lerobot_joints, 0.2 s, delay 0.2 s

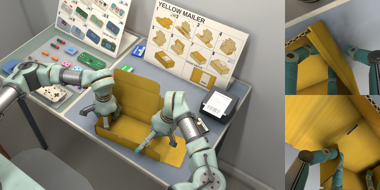R joints 83 32 -83 86 -116 99 91, 546 -126 34, -5 24 -97, -37 90 24, 70, tips 0 2 140, 97 57 127, 0 14 142. L joints 78 23 -78 98 -142 123 129, 493 78 26, -2 0 -100, -16 99 0, 45, tips 0 30 147, 27 -16 147, -26 -16 146. Torso joints 292. Base. Camera 24 -425 1015, 52 36 -78, 57 -82 0
{"right_j1.pos": 82.6, "right_j2.pos": 32.4, "right_j3.pos": -83.4, "right_j4.pos": 86.2, "right_j5.pos": -116.5, "right_j6.pos": 99.1, "right_j7.pos": 90.6, "right_grip.pos": 49, "right_thumb_x.pos": 0.0, "right_thumb_y.pos": 1.8, "right_thumb_z.pos": 140.1, "right_index_x.pos": 97.5, "right_index_y.pos": 57.1, "right_index_z.pos": 126.8, "right_middle_x.pos": -0.1, "right_middle_y.pos": 14.3, "right_middle_z.pos": 141.9, "left_j1.pos": 77.6, "left_j2.pos": 23.0, "left_j3.pos": -77.7, "left_j4.pos": 97.6, "left_j5.pos": -142.3, "left_j6.pos": 122.7, "left_j7.pos": 129.4, "left_grip.pos": 32, "left_thumb_x.pos": 0.0, "left_thumb_y.pos": 30.2, "left_thumb_z.pos": 146.5, "left_index_x.pos": 26.5, "left_index_y.pos": -15.9, "left_index_z.pos": 146.9, "left_middle_x.pos": -26.0, "left_middle_y.pos": -15.9, "left_middle_z.pos": 146.2, "t1.pos": 292.4, "forward.pos": 0.0, "left.pos": 0.0, "turn_left.pos": 0.0}

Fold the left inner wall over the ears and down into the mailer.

{"right_j1.pos": 82.4, "right_j2.pos": 32.4, "right_j3.pos": -83.5, "right_j4.pos": 86.2, "right_j5.pos": -116.7, "right_j6.pos": 98.9, "right_j7.pos": 90.5, "right_grip.pos": 56, "right_thumb_x.pos": 0.0, "right_thumb_y.pos": 21.5, "right_thumb_z.pos": 123.0, "right_index_x.pos": 99.3, "right_index_y.pos": 57.5, "right_index_z.pos": 124.7, "right_middle_x.pos": 7.1, "right_middle_y.pos": -9.4, "right_middle_z.pos": 131.2, "left_j1.pos": 77.2, "left_j2.pos": 23.5, "left_j3.pos": -77.8, "left_j4.pos": 97.7, "left_j5.pos": -142.5, "left_j6.pos": 122.4, "left_j7.pos": 129.3, "left_grip.pos": 24, "left_thumb_x.pos": 0.0, "left_thumb_y.pos": 24.1, "left_thumb_z.pos": 146.5, "left_index_x.pos": 22.5, "left_index_y.pos": -13.0, "left_index_z.pos": 146.7, "left_middle_x.pos": -21.1, "left_middle_y.pos": -12.1, "left_middle_z.pos": 147.0, "t1.pos": 292.3, "forward.pos": 0.0, "left.pos": 0.0, "turn_left.pos": 0.0}
